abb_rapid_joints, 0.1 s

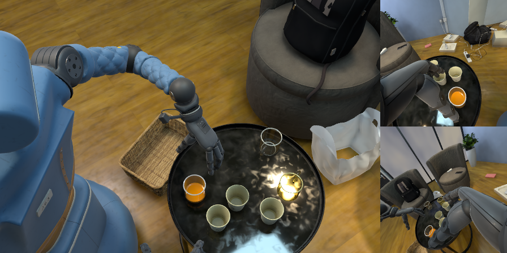R joints 60 55 -34 128 -97 51 -113, 538 -104 804, -23 84 -49, 97 21 -11, 96, tips 17 -13 122, 29 106 124, 6 107 125, -18 107 121. L joints 37 50 -20 128 59 -77 32, 519 213 632, -20 -27 -94, -94 33 11, 96, tips 17 13 122, 29 -106 123, 6 -107 125, -18 -107 121. Torso joints 88. Camera 662 -313 1623, -16 53 -83, 98 21 -5
T_ROB_R: MoveAbsJ [59.8,55.4,-33.6,127.8,-96.8,51.4,-113.3], vmax, fine, tool0;
T_ROB_R: g_MoveTo 96.0;
T_ROB_R: Set_thumb [16.8,-12.7,121.9];
T_ROB_R: Set_index [29.1,105.9,123.5];
T_ROB_R: Set_middle [5.6,107.0,124.6];
T_ROB_R: Set_ring [-18.0,106.8,121.1];
T_ROB_L: MoveAbsJ [36.8,49.9,-19.9,127.5,58.8,-76.7,31.5], vmax, fine, tool0;
T_ROB_L: g_MoveTo 96.0;
T_ROB_L: Set_thumb [16.9,12.6,122.0];
T_ROB_L: Set_index [29.1,-106.0,123.5];
T_ROB_L: Set_middle [5.6,-106.9,124.6];
T_ROB_L: Set_ring [-18.0,-107.0,121.0];
Set_torso [87.9];

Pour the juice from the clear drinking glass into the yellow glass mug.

T_ROB_R: MoveAbsJ [59.8,55.3,-33.6,127.8,-96.9,51.4,-113.2], vmax, fine, tool0;
T_ROB_L: MoveAbsJ [37.5,49.0,-20.9,127.2,58.3,-77.1,31.4], vmax, fine, tool0;
